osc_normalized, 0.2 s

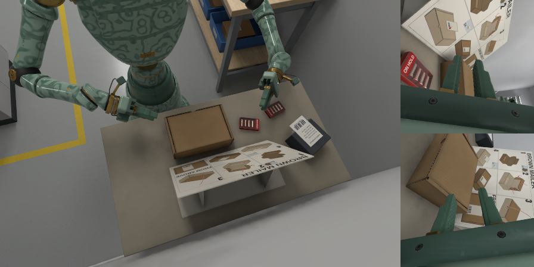R 444 -48 159, 38 84 -40, 32 28 90, 34. L 501 370 124, 76 -64 -10, -24 -43 87, 20. Base. Camera 833 -51 946, -33 17 -93, 31 95 6

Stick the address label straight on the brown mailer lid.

[0.000, 0.000, 0.000, 0.000, 0.000, 0.000, 0.37, 0.047, 0.150, -0.060, -0.183, 0.118, 0.069, 0.57, 0.000, 0.000, 0.000]
